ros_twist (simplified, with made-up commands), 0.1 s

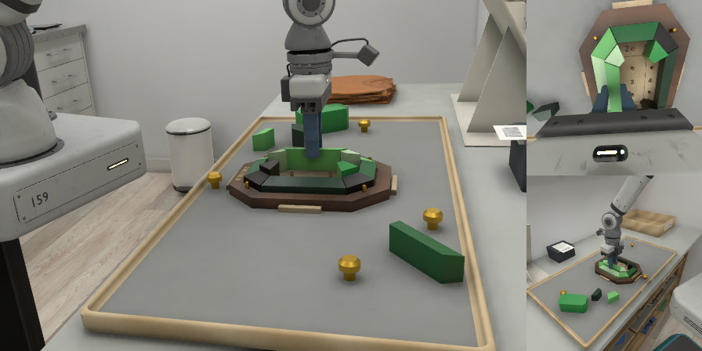R 460 258 65, 0 0 -100, 29 -96 0, 21. Camera 832 -497 340, -50 79 -35, 86 51 -7

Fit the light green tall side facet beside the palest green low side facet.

twist: {linear: {x: -0.003, y: 0.001, z: -0.005}, angular: {x: 0.00, y: 0.00, z: 0.00}}
gripper: {position: 0.000}
